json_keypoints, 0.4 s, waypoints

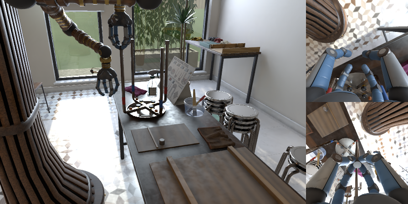R 473 105 458, 0 0 -100, -35 94 0, 20, tips 0 -19 178, 20 0 178, 0 21 178, -19 0 178. L 393 292 108, 0 0 -100, -26 96 0, 51, tips 0 36 179, 36 0 178, 1 -36 179, -36 0 179. Base. Camera 301 -1199 685, 24 88 -40, 96 -26 1
{"right": {"points": [473.2, 104.5, 578.3, 479.7, 85.9, 458.3, 465.7, 123.3, 458.4], "thumb": [0.0, -18.9, 178.0], "index": [20.3, -0.3, 177.8], "middle": [-0.1, 20.6, 178.1], "ring": [-19.3, 0.4, 178.0]}, "left": {"points": [392.7, 292.6, 228.4, 383.5, 326.9, 108.4, 402.4, 258.0, 108.5], "thumb": [0.0, 35.6, 178.5], "index": [36.2, 0.2, 178.3], "middle": [0.5, -35.5, 178.8], "ring": [-35.6, -0.3, 178.7]}, "base": [0.0, 0.0, 0.000]}

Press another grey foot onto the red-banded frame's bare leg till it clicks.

{"right": {"points": [473.2, 103.7, 579.1, 480.1, 84.2, 459.1, 465.4, 123.3, 459.2], "thumb": [0.0, -20.0, 178.1], "index": [21.2, -0.3, 177.8], "middle": [-0.3, 22.1, 178.5], "ring": [-21.0, 0.4, 178.5]}, "left": {"points": [392.1, 292.3, 229.0, 382.9, 326.8, 109.0, 401.8, 257.6, 109.1], "index": [36.3, 0.2, 178.3], "middle": [0.5, -35.6, 178.5]}, "base": [-0.1, 0.0, 0.000]}
